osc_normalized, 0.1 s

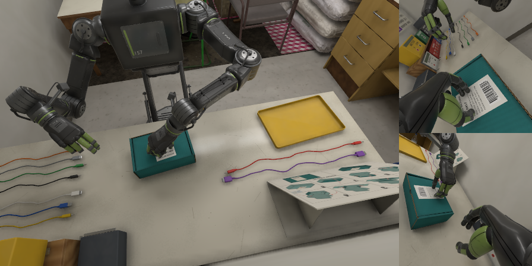R 487 -237 169, 17 17 -97, 67 71 24, 36, tips 14 21 125, 23 73 125, 7 72 125, -10 41 66, -21 40 59. L 504 -2 89, 0 0 -100, -16 99 0, 36, tips 15 -21 124, 24 -72 125, 6 -72 125, -10 -41 66, -22 -39 60. Base. Camera 870 105 755, -52 5 -85, 17 98 -5

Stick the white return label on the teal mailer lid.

[0.000, 0.000, 0.000, 0.000, 0.000, 0.000, 0.24, 0.000, 0.000, 0.000, 0.000, 0.000, 0.000, 0.000, 0.000, 0.000, 0.000, 0.000, 0.000, 0.000, 0.000, 0.000, -0.051, -0.007, -0.005, 0.000, 0.000, 0.000, 0.25, 0.000, 0.000, 0.000, 0.000, 0.000, 0.000, 0.000, 0.000, 0.000, 0.000, 0.000, 0.000, 0.000, 0.000, 0.000, 0.000, 0.000, 0.000]
